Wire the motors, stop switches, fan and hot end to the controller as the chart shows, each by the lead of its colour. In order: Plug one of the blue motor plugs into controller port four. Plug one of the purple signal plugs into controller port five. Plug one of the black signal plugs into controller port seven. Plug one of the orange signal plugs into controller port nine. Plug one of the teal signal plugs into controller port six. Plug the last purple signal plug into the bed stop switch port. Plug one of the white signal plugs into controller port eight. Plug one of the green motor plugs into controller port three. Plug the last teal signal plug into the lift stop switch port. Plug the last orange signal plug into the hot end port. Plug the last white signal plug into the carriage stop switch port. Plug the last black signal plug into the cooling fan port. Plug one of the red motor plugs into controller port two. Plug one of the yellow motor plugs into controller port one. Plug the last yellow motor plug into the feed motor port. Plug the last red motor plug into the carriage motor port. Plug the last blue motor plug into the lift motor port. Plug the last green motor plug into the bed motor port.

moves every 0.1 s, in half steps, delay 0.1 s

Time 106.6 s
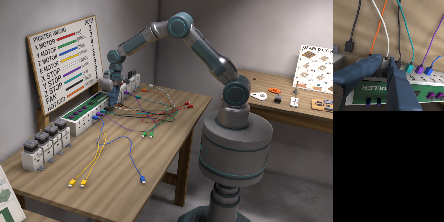C525 R443704674493598481467480408018e525590664

R540466475500484500500
R548480460500472500500
R550490452502466499500
R548496452502464498500
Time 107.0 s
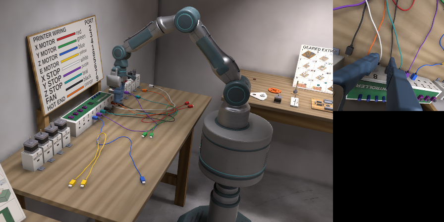C525 R452698668495598481481480404024e532583661

R545498454500464498500
R546498456500464498503
R547498455500464500500
R546498454500464500500
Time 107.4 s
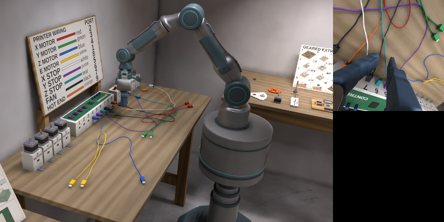C525 R462698658501598481508481402024e536578656

R546498455502464500500
R545498454502464498505
R545498454501464498500
R546498456500464500500
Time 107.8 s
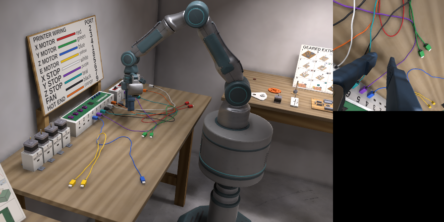C525 R472698648506598483534482408029e540574650

R546496456500464500500
R547496454500464500500
R545498455500464500500
R545500456501464498503
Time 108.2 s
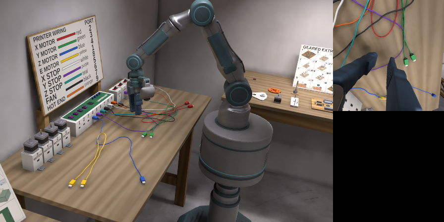C525 R482698638510598486558483421029e545571645

R546500455501464498500
R546504455500464500500
R546508456500466500500
R542512460500468500500
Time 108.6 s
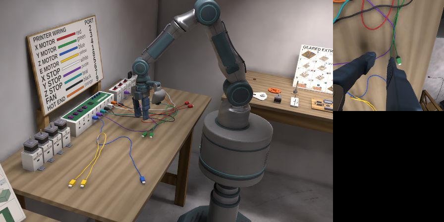C525 R491699629513599490578483439032e550568640

R527508476500480500500
hold
R504496502497500499500
hold
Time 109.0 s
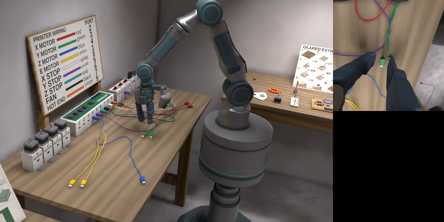C525 R496701624514599492585484449032e551567637

hold
R500510496500486500500
R498520489500472500497
R498526488500466500500
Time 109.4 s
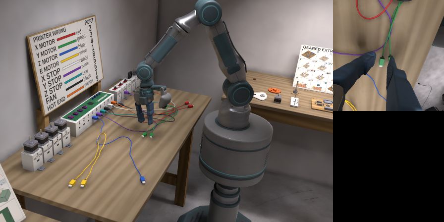C525 R495703624515599492588483456032e550568637

R499524489500466500500
R500528489500468500500
R500534492501474502500
R500534494500484502500
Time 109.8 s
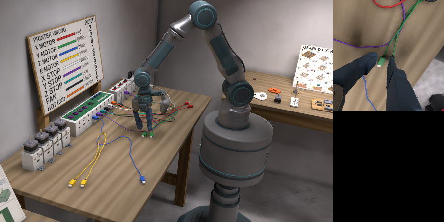C525 R495709621517598496596483478029e545571634

R502528500
R502522502
R503524504500500500500
R499524504
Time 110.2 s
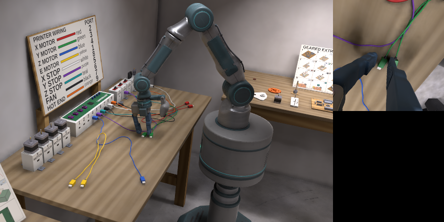C525 R494713620516599497597483483029e541574633

R499522504500500500483
hold
R513518502502500500471
hold
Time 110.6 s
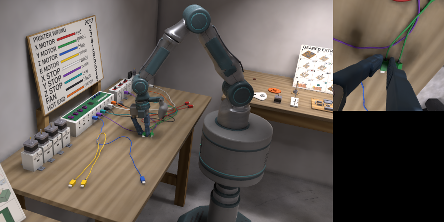C525 R493716621517599497597483483015e539575633

hold
hold
R502482502500504498500
R496458503500508498500
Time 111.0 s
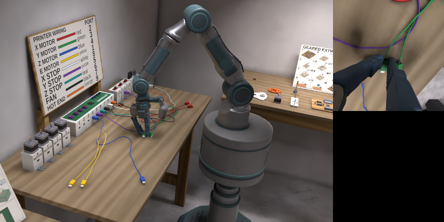C525 R493716621517599497597483483014e539575632

R486434502500514500500
R482426504500520500500
R474438504500528500500
R464458504500534500500
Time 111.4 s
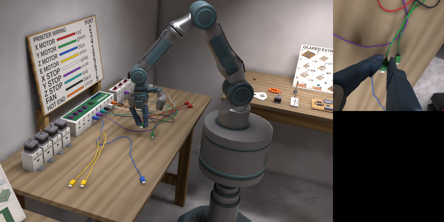C525 R489702621516599495594483471014e545571634

R459476503497536499500
R460488504497536499500
R462494505500538500500
R461496505501538502500
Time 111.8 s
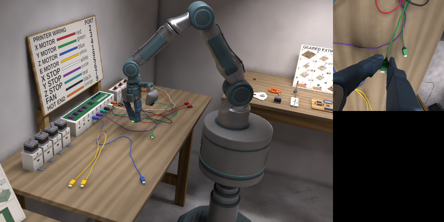C525 R480698622516598490582481447014e543572636

R462496505498536501500
R461496506498536501500
R460496504499536501500
R461498504499536501500
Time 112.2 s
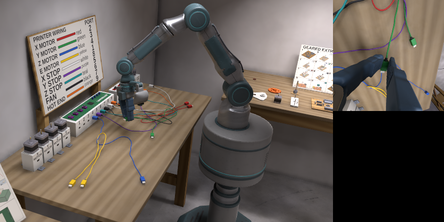C525 R471698623512598486564482426014e539575638

R461498504499536502500
R461498504499536502500
R462498505500536500500
R461496507500536500500
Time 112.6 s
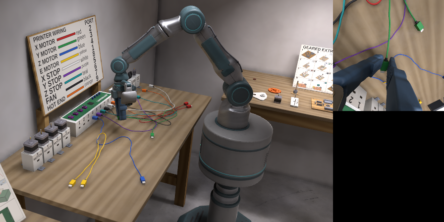C525 R462698623508598483541481411014e535578639

R461496505499536502500
R460496505497536501500
R459496505498536501500
R460498506500536502500
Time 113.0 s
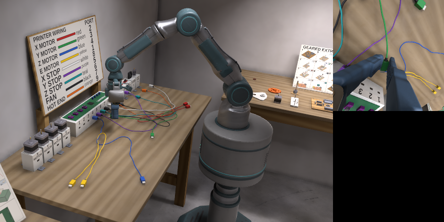C525 R453698624504598481515480403014e531581640

R461498505500536502500
R460498504498536502500
R458500505498536502500
R456504506498534502500
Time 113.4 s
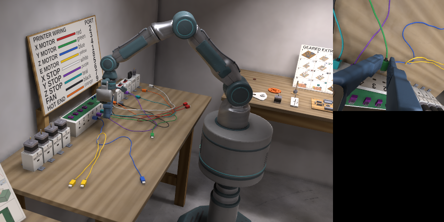C525 R443698625498598480488480403014e527584640

R452516505500530502500
R452528504500526502500
R461536500
R475532500499504503500
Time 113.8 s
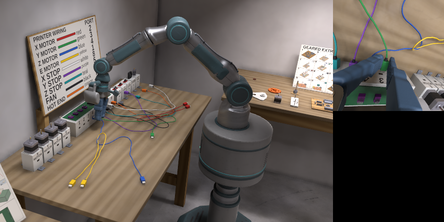C525 R433704626494598481468480407014e521591641

R489518499
R498504501
R503496501500500500500
hold
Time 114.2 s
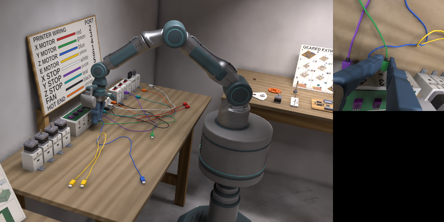C525 R430707626493598481468479408014e517595640

hold
R497502503
R491506505499500498500
R487504506501500497500
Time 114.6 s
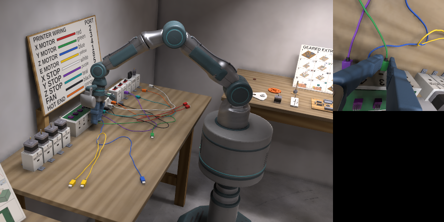C525 R429708626493598481468480408014e517596641

R489498506504500499500
R493496505508500499500
R495498504
R494496502494500502500
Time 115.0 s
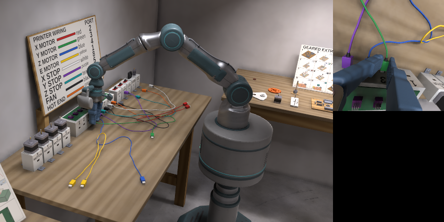C525 R427709627495599484467484407014e515599640

R492496503483500506500
R489496506491500505500
R484498508503500501500
R479498507506500500500
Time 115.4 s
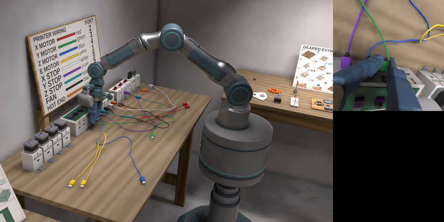C525 R427708627494598479467478408014e514599642

R478500510
hold
R484498508
hold
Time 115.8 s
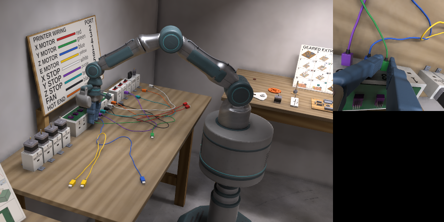C525 R425708627496598481467480408014e513602641

hold
R491498503
R498498501499500504510
R500498500499500504505
R501498502
hold
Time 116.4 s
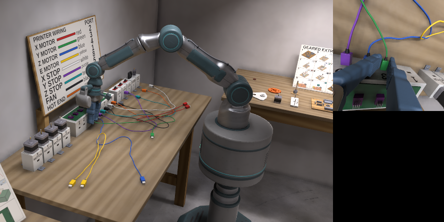C525 R425708627494598480467480408022e513601641

hold
hold
R505494502500500500500
R506482504
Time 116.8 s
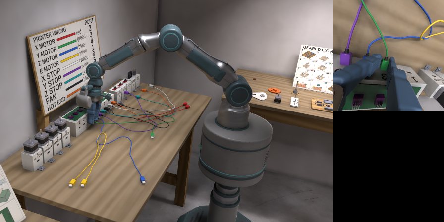C525 R425709627494598481467480408019e514600641

R510468503500500500503
R519456500
R529454503500500500504
R538464531500502500500
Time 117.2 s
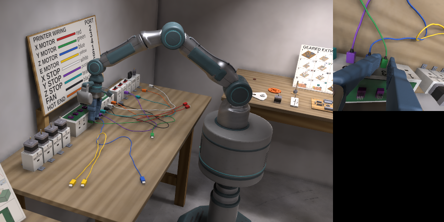C525 R427703627494598481467480408022e517596641

R545478563500504500500
R547490585502506499500
R545496594502508499500
R546498598501508497500
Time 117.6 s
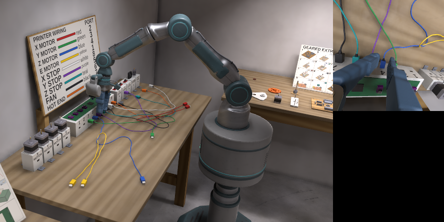C525 R435698639493598481465480409023e524588647

R548498597501506497503
R547496597502506499500
R548496597502506499503
R548496597502506499500
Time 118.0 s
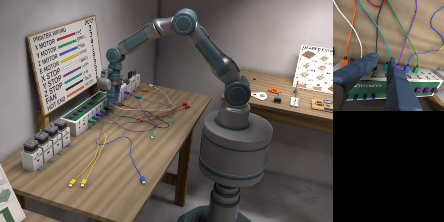C525 R445698660493598482460480411026e530583656

R547498597502508499500
R546498598502508499500
R545498596502506499500
R547500595504506498500
